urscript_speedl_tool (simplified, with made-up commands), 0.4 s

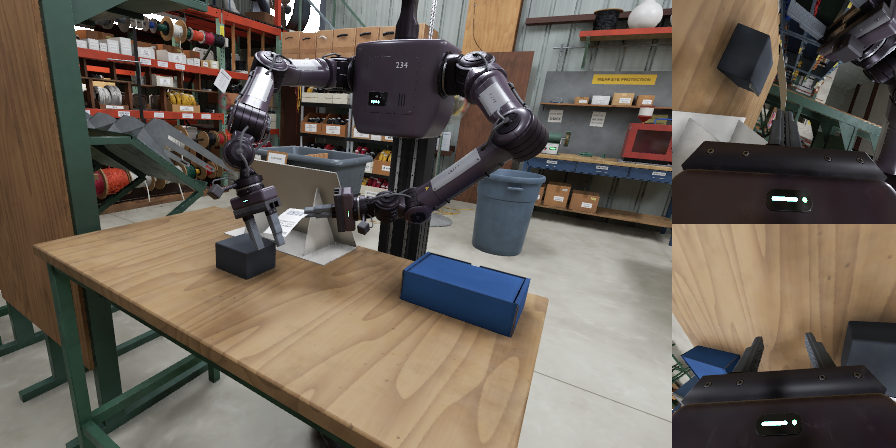R -136 297 800, 36 92 -14, -76 38 53, 60. L -56 262 955, -99 15 7, -16 -96 -24, 0. Base. Camera 427, 2 29 96, 100 -6 0

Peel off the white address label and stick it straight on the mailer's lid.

right: speedl(in_tool([-0.001, -0.004, 0.000, 0.00, 0.00, 0.00]), a=5)
right: rq_move(116)
left: speedl(in_tool([0.070, -0.020, -0.110, 0.00, 0.00, 0.00]), a=5)
left: rq_move(254)
set_base([0.000, 0.000, 0.000])
